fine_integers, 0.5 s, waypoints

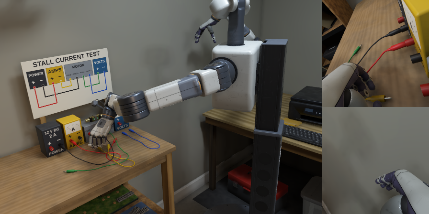R 327 -446 371, 0 0 -100, 100 0 0, 96, tips 15 -12 123, 21 106 124, 4 106 125, -13 107 122, -28 104 102. L 570 375 10, 10 0 -100, -4 -100 0, 11, tips 18 -28 106, 17 -66 107, 6 -43 74, -10 -40 66, -22 -39 60. Base. Camera -215 1257 614, 43 -83 -35, -90 -44 -6
32714,-44598,37114,-22212,-22215,0,9600,1493,-1202,12307,2112,10564,12424,394,10632,12533,-1255,10668,12163,-2813,10436,10223,56972,37456,962,31358,-681,1561,1138,1761,-2819,10623,1742,-6578,10742,603,-4336,7412,-973,-4049,6590,-2156,-3884,5973,0,0,0

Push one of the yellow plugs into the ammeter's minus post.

32706,-44608,37112,-22211,-22215,-2,9600,1492,-1200,12307,2113,10562,12425,393,10631,12533,-1256,10666,12164,-2813,10435,10224,56986,37363,-341,31367,-547,1568,409,1760,-3320,10622,1842,-6078,10742,600,-4372,7383,-974,-4049,6566,-2056,-3890,5903,12,-3,-3
